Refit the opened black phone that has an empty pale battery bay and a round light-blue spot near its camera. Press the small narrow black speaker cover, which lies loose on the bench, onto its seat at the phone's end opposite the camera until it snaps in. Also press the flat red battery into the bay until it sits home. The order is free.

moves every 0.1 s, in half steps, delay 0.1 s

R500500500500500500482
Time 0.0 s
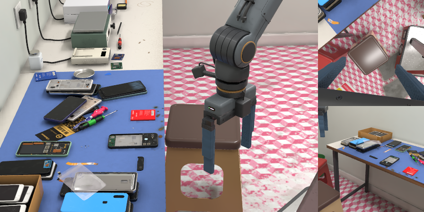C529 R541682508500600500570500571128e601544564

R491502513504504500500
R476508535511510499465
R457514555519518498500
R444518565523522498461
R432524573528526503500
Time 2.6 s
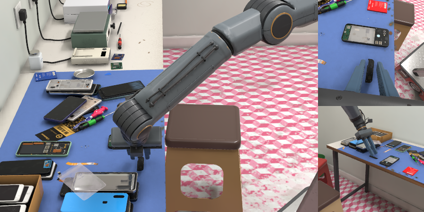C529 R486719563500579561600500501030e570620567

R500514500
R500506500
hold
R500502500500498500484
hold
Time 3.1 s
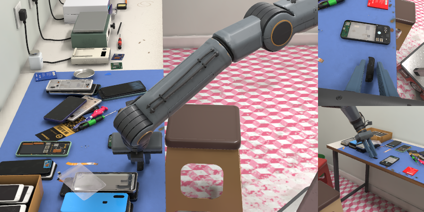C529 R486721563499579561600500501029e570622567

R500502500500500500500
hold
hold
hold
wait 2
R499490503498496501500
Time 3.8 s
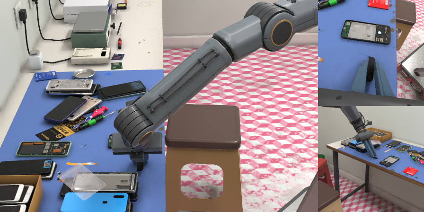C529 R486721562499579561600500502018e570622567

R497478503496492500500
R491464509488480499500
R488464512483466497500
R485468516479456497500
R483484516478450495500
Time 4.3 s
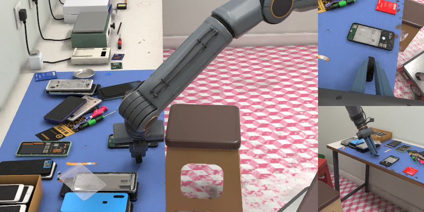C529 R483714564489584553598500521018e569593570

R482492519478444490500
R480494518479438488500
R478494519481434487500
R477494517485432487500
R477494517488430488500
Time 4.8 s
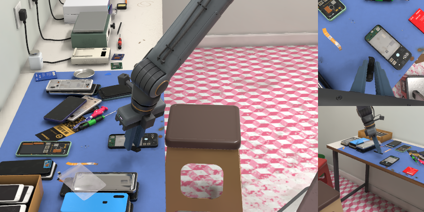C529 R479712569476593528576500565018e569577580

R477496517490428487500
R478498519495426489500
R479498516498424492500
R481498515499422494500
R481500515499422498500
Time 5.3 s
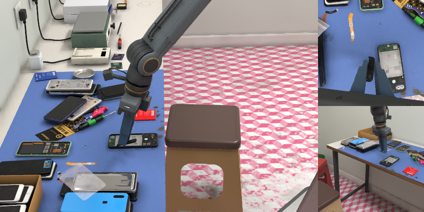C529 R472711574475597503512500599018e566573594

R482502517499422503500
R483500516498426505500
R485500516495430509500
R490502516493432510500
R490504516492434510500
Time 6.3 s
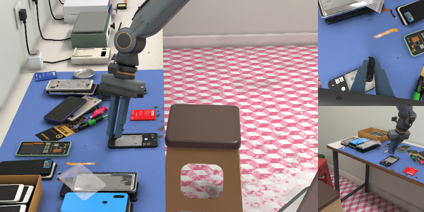C529 R465712582481590462411501545018e560581614

R492514517477448506500
R493514514477456504500
R495512513481464502500
R497508508487478501500
hold
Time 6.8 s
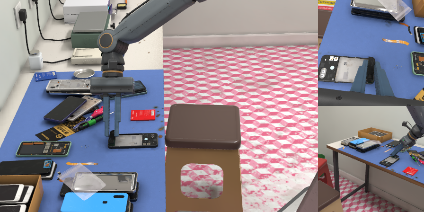C529 R463716587501580440400500499018e556611625

R500500500
hold
hold
R500504500504500500500
R500508500509500500500
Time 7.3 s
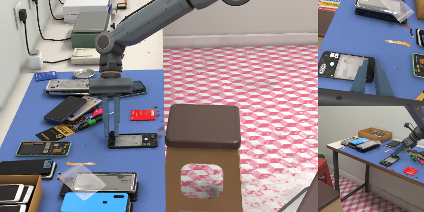C529 R463716587501579439400500498018e556612626

R500510500508500498500
R500508500
R502506499500500500500
R501500497498500501515
hold
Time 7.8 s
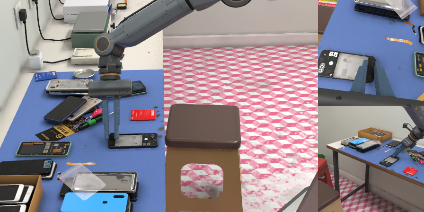C529 R463718586502581442400500498018e556612624

R500500500
hold
hold
hold
R500498500498500501500
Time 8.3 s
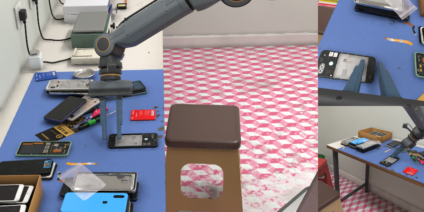C529 R463718586502581442400500498033e556612624

R502492499496500500500
R505486496493500499500
R505490496494500501500
R502496499
hold
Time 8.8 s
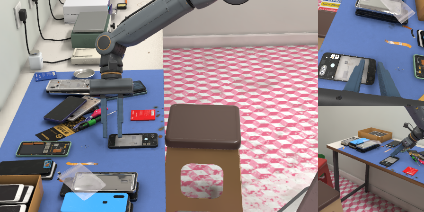C529 R464716586501579438400500498033e556611625

R500500500500500500468
R500500500
hold
hold
hold
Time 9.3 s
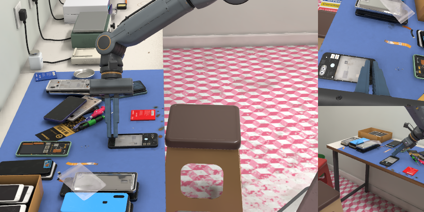C529 R464716586501579438400500498000e556611625

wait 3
R500506500
R500514500
R502516499
R502512499
R502514499
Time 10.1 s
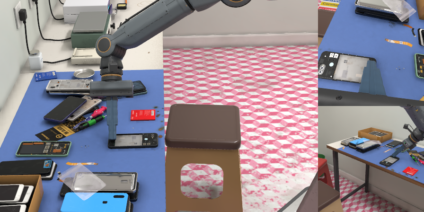C529 R464718586501579438400500498000e556613625

R501518497
hold
R501516497502500499500
hold
hold
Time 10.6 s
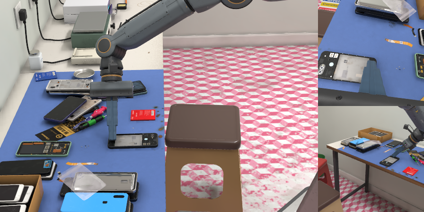C529 R463718586501578438400500498000e556614625

R502494499
R504476505
R518464529
R533468562500500500532
R547474588
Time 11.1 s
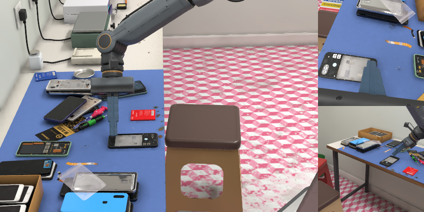C529 R466714590501579438400500498000e557602629

R556482604500502500540
R561490610500502500540
R562496608501500497540
R553498592501500497540
R543500575502500499536
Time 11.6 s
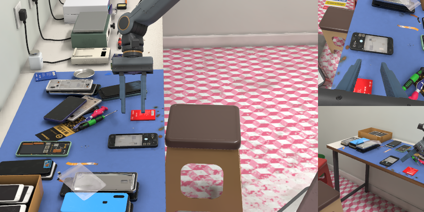C529 R480710615500578438400500500059e561589642

R524500544
hold
R500500500
hold
R500504500500500500497
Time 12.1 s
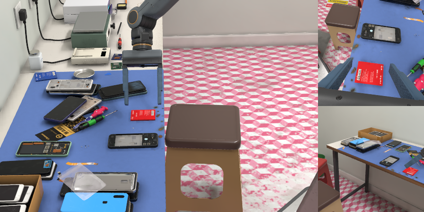C529 R485710625500579438400500500095e563586647

R498526501
R497546503500498500500
R496546502
R498532501500500500500
R500516500
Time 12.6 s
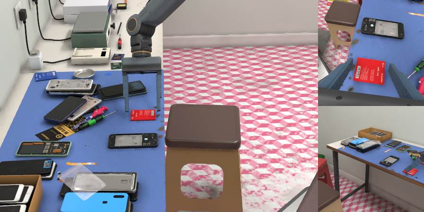C529 R485718626501579438400500499092e562593648

hold
hold
R500500500500500500483
R500500500
hold
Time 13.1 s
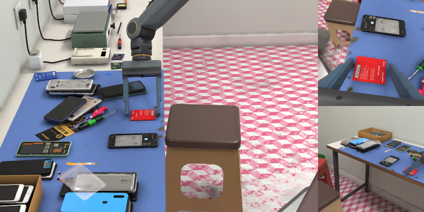C529 R485720626501579438400500499092e561595648

hold
hold
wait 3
R499488498502504499500
R498476496504508500500
R495468489511520499500
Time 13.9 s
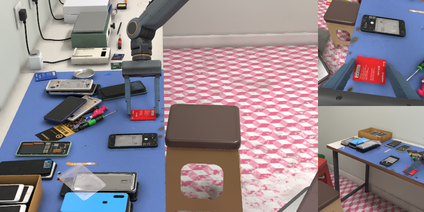C529 R485718625500579439400501501080e562591647

R493468484517534499500
R491474480521544497500
R491484480522550494500
R489492476522554490500
R488492475521558488500
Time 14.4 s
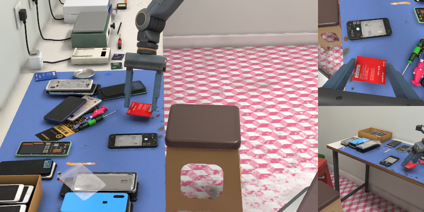C529 R483712621484587454405500533080e565573640

R487494475519562489500
R487494475517564488500
R489496476512562488500
R491498480508560490500
R490498483507560490500
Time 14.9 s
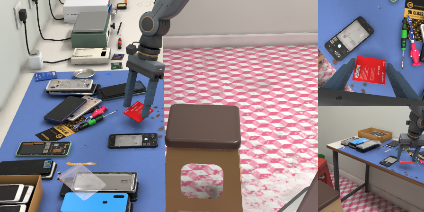C529 R480711614476595480438501578080e567564625

R489496481503562492500
R490498478502564495500
R493498479503566497500
R494500478501568497500
R494500478501570502500
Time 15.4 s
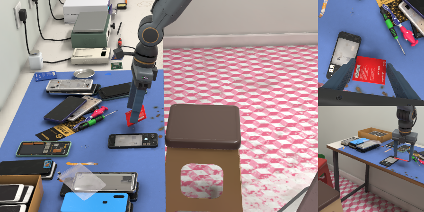C529 R477710608475597499497500600080e567565613

R494502478502568505500
R496500477503566507500
R494500478504566509500
R496502477506566513500
R498504477510568513500
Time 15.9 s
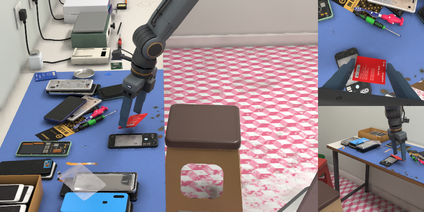C529 R475711602475595517556500583080e566568602

R497504475515568513500
R497504475517566514500
R499506474521562512500
R500506476522558510500
R500508476521554508500
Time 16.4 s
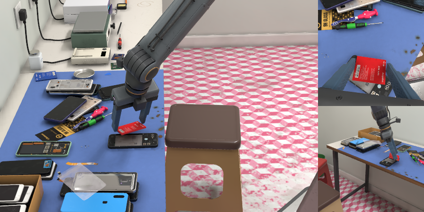C529 R475712596483588545593499536080e564585588

R500506480520544506500
R501508482521538503500
R501506488514526502500
hold
hold
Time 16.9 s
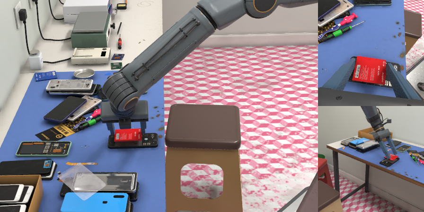C529 R475714591499579561600500502080e563607581

hold
R501510502502500504500
R501520502501500506500
R500520500
R500510500
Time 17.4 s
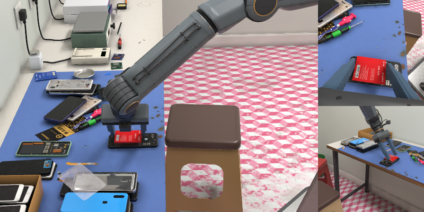C529 R475717591496579562600503502080e563608581

hold
R501502502
R500502500501500497500
R502502499500500496515
hold
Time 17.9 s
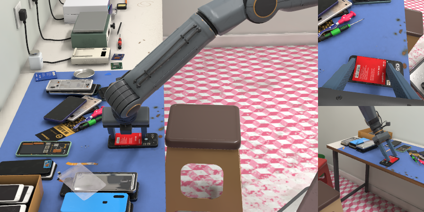C529 R475718591497579562600502503080e563610581

R501500502
hold
hold
hold
R500498500
R500492500499500498500
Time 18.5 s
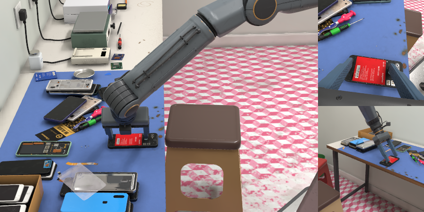C529 R475718591498579562600501503095e563610581

R500486500499500498460
R501488502499500498460
R501496502500500500460
hold
hold
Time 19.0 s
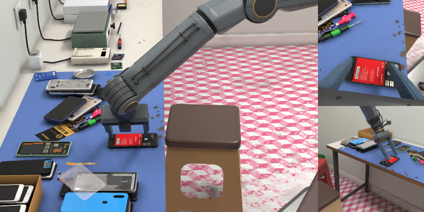C529 R475716592498579561600500503074e563608582

R500498500502500499460
R500500500502500499469
R499500498500500500500
R500500500
hold
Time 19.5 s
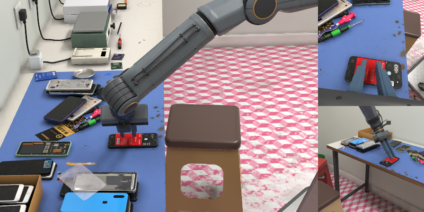C529 R475716591499579562600500503024e563609581

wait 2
R500506500
R500512500
R500514500
R501512502
R499512503
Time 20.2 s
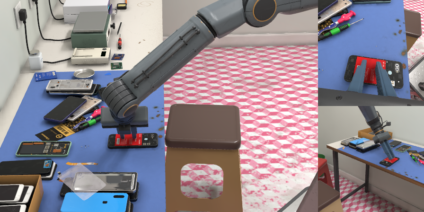C529 R475718591499579562600500503024e563612581

R499516503
hold
R501516502
hold
hold
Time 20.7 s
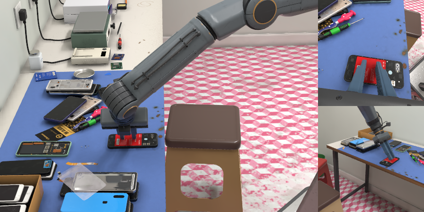C529 R475719591499578562600500503024e563613581

R501494502
R503472501497500499522
R514450502
R523444503498500501540
R530442504500500500540
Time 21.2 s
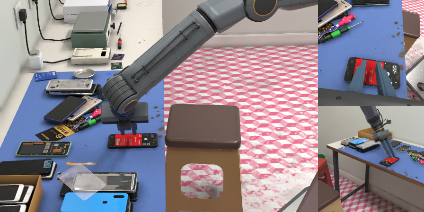C529 R476713592499579562600500503024e563605582

R530442504500500500540
R530444504500500500532
R528448505
R519468502
hold
